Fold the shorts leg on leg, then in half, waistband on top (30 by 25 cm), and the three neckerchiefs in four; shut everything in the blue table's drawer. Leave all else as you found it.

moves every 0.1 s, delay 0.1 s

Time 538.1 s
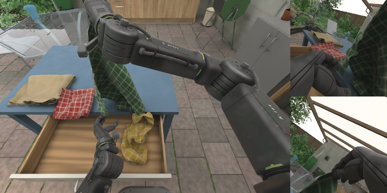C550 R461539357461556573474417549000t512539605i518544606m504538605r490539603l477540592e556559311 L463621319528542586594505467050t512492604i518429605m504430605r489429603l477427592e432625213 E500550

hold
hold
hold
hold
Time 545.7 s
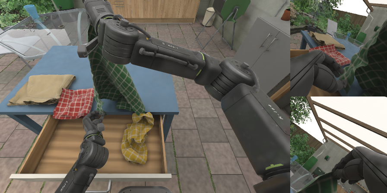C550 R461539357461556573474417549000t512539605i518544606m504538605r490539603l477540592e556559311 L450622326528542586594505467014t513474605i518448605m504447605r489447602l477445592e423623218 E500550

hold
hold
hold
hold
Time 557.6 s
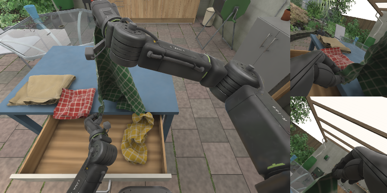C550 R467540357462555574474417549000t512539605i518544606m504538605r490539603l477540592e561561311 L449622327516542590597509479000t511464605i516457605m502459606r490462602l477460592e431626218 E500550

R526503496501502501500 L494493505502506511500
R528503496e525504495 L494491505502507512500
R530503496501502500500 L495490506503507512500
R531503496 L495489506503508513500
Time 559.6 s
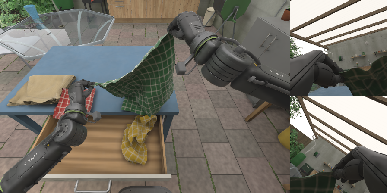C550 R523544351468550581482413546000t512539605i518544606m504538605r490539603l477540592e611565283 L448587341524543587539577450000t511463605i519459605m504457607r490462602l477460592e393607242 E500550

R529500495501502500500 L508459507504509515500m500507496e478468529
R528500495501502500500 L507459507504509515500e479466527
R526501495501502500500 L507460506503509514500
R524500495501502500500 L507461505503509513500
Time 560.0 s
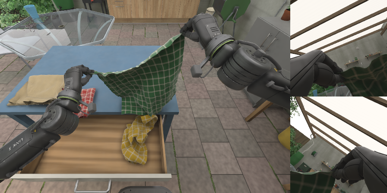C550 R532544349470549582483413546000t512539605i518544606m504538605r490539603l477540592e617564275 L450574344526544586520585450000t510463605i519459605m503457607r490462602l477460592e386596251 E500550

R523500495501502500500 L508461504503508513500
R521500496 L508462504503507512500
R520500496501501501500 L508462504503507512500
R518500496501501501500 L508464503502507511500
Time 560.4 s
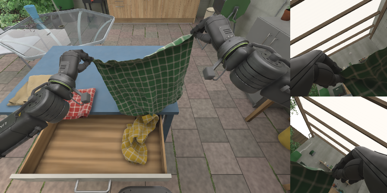C550 R540544348471548583484412545000t512539605i518544606m504538605r490539603l477540592e621563267 L453562346527545585503588452000t510463605i519459605m503457607r490462602l477460592e382587258 E500550

R517500496501502500500 L507466503502506510500
R515500497501502500500 L507468502502506509500
R513500497 L507471502502505508500
R511500497 L506474501502505507500
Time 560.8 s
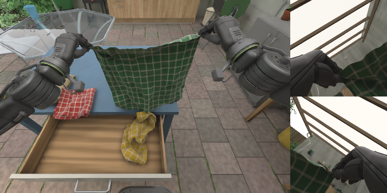C550 R545544348472547584485412545000t512539605i518544606m504538605r490539603l477540592e624561262 L456551347527547584490588454000t510463605i519459605m503457607r490462602l477460592e380579264 E500550

R508499498 L504482500
R504499498
hold
hold
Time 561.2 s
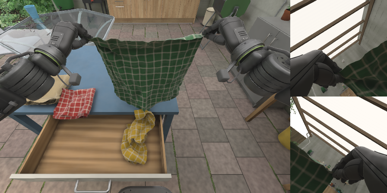C550 R547544347472547584485412544000t512539605i518544606m504538605r490539603l477540592e625560260 L457547347528547584485588455000t510463605i519459605m503457607r490462602l477460592e380576266 E500550

hold
hold
hold
R499500499
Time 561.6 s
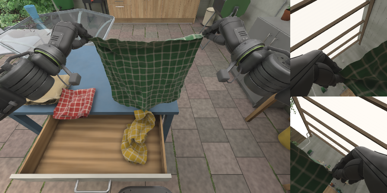C550 R547544347472547584485412545000t512539605i518544606m504538605r490539603l477540592e625560260 L457547347528547584486588455000t510463605i519459605m503457607r490462602l477460592e380576266 E500550

hold
hold
hold
hold
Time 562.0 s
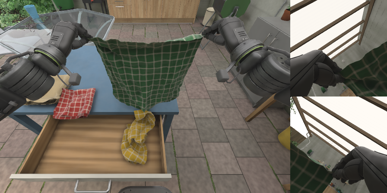C550 R547544347473547584485412545000t512539605i518544606m504538605r490539603l477540592e625561260 L457547347528547584486588455000t510463605i519459605m503457607r490462602l477460592e380576266 E500550

hold
R500499495500499500500 L499500495500502500500
R501500491500497500500 L499500492500503500500
R501500487500495500500 L498500488500505500500
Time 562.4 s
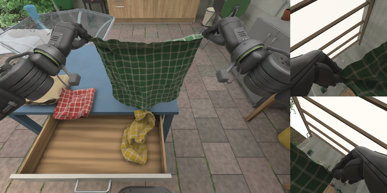C550 R547545346472547584485412544000t512539605i518544606m504538605r490539603l477540592e625560259 L457547346529547583485588456000t510463605i519459605m503457607r490462602l477460592e379575264 E500550

R502500485501493500500 L498501486500507500500
R502501485501492500500 L498502484500508500500e488484478
R502503484500491501500 L498503484500509500500e487482476
R501505484500490501500 L498505484500509500500
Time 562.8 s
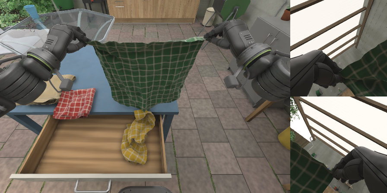C550 R547545342466546582481411543000t512539605i518544606m504538605r490539603l477540592e627558254 L456547343535547581482588457000t510463605i519459605m503457607r490462602l477460592e377572260 E500550

R501506484500490500500 L498506484500510500500
R502507486500489500500 L498508485500511500500
R502510487500489500500 L498509487500511500500
R502511489500489500500 L498511489500511500500
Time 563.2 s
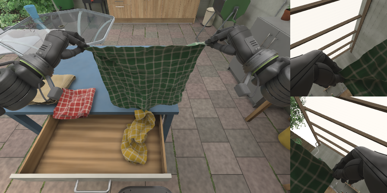C550 R547547337455546576477411540000t512539605i518544606m504538605r490539603l477540592e629554245 L456550337545547576477588460000t510463605i519460605m503456607r490462602l477460592e372565250 E500550

R501514491499490499500 L499514491500510501500
R501521493498493499500 L499521493499508501500
R501529495498496498500 L500528494498504501500
R500533495498498498500 L500532496498502501500
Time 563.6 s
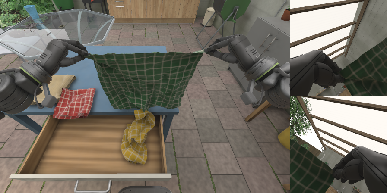C550 R547554335449548571472412539000t512539605i518543606m504538605r490539603l477540592e629553242 L456556335552548571472588461000t510463605i519460605m503456607r490462602l477460592e372566245 E500550

R500531496498500498500 L500531497498500502500
R499524499498502499500 L500525499498497502500
R499516502498505499500 L500517502498495502500
R499510507499507499500 L500510506498493501500e502502508
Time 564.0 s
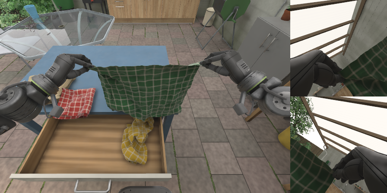C550 R547563335451550571472413541000t512539605i518543606m504538605r490539603l477540592e629554242 L456565335549550571471586459000t510463605i519460605m503456607r490462602l477460592e373571244 E500550

R500507511499508499500 L500507511499492501500e503503513
R500506514498508499500 L500505514499492501500
R499505517498507499500 L501504517499493501500
R499503518499507499500 L501503518499493501500
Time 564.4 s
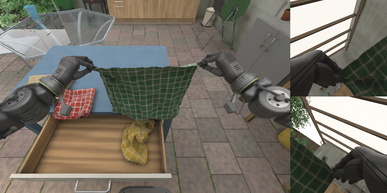C550 R547565339457552574474414545000t512539605i518544606m504538605r490539603l477540592e628559247 L456568339542552574474586455000t510463605i519460605m503456607r490462602l477460592e374573248 E500550

R499502518499506499500 L501502518499494501500
R500501517499506499500 L501501517499495500500
R500500515500505500500 L500500515499496500500
R500500510500503500500 L500499510500497500500
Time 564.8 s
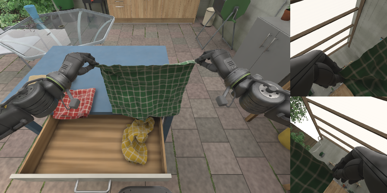C550 R547566345463553576477415548000t512539605i518544606m504538605r490539603l477540592e627563252 L456568346538553576477585452000t510463605i519459605m503456607r490462602l477460592e377577254 E500550

hold
L500499500500499500500
hold
hold
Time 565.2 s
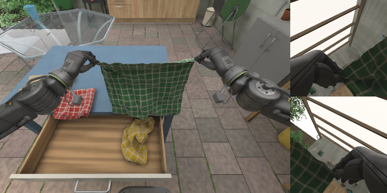C550 R547566347464553577477415548000t512539605i518544606m504538605r490539603l477540592e626563254 L456568347536553577478585452000t510463605i519459605m503456607r490462602l477460592e377578255 E500550

hold
hold
hold
hold
hold
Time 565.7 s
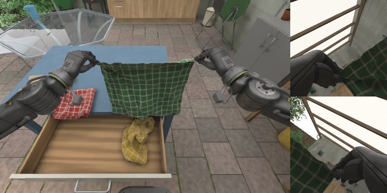C550 R547566347464553577477415548000t512539605i518544606m504538605r490539603l477540592e626563254 L456568347536553577478585452000t510463605i519459605m503456607r490462602l477460592e377578255 E500550

hold
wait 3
R499501502500502500500 L500502502500499500500
R499504506500503500500 L500504505500498500500
R499507510500504500500 L500507508500496500500
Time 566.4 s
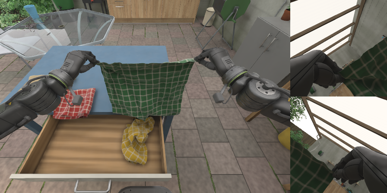C550 R547566347464553577478415548000t512539605i518544606m504538605r490539603l477540592e626564254 L456568347536553577478585452000t510463605i519459605m503456607r490462602l477460592e377578256 E500550

R499509512500504500500 L500508511500495500500
R500510514500505500500 L500510513500495500500
R499510516500506500500e493509516 L501511514500494501500
R500512518499507500500 L501512515499494501500
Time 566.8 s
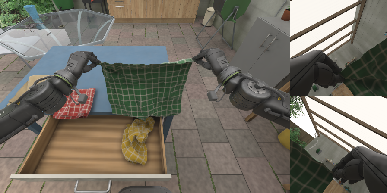C550 R547570352468553579480415549000t512539605i518544606m504538605r490539603l477540592e624568259 L456572351532553578480585451000t510463605i519459605m503457607r490462602l477460592e381584259 E500550

R499512519499507500500 L501513517499493501500
R499514521499507500500 L501513519499493500500
R499515523500507499500 L500514521500492500500
R499516524500508499500 L500514522500492500500
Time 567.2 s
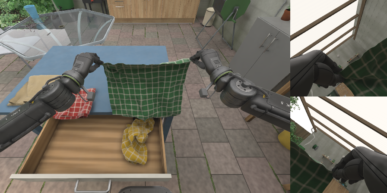C550 R547574359475554580484416551000t512539605i518544606m504538605r490539603l477540592e621572265 L456576358525554580484584448000t510463605i519459605m503457607r490462602l477460592e386590263 E500550

R499516525500508499500 L501515523500492500500
R499516525499507500500 L501515523500493500500e518515516
R499516526499506500500 L501515524500494500500e517512516
R499515526500505500500 L500514524499495500500e517510515
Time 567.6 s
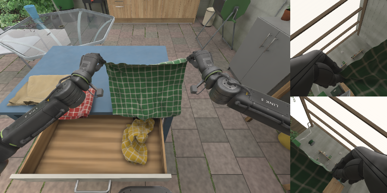C550 R547580368482554582488416553000t512539605i518544606m504538605r490539603l477540592e615577271 L456581366518554582488584447000t510463605i519459605m503457607r490462602l477460592e392595268 E500550

R499515527500505500500 L500514525499496500500e518511514
R499516526500504500500 L500513525499496500500e519510514
R500516526499504500500 L500513525500496500500e519509514
R500515525499504500500 L500512524500496500500e518508514
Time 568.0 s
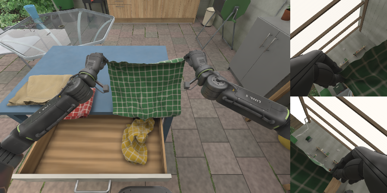C550 R547585377486555583491416554000t512539605i518544606m504538605r490539603l477540592e610582276 L456586374514555582491583445000t510463605i519459605m503457607r490462602l477460592e398599272 E500550

R499514524499504500500 L500512523500496501500e518507514
R499512522500503500500 L500510521
R499511520500503500500 L500509520499497500500
R500510518 L500508517
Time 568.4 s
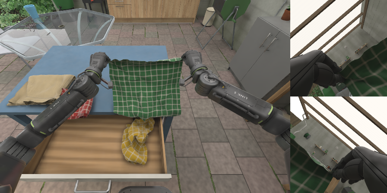C550 R547590385489555582493417555000t512539605i518544606m504538605r490539603l477540592e605585281 L456590382511556582493583445000t510463605i519459605m503457606r490462602l477460592e403601276 E500550

R500509515500502499500 L500507515500498500500
hold
R500502504500501500500 L500502504
hold
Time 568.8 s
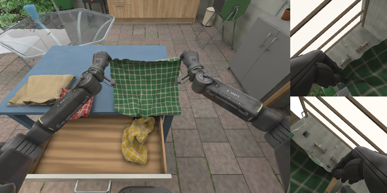C550 R547593390491556583493417555000t512539605i518544606m504538605r490539603l477540592e602586283 L456593387509556582494583444000t510463605i519459605m503457606r490462602l477460592e406602278 E500550

hold
L500499499
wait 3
L499499499
hold
hold
R500498499 L499498499
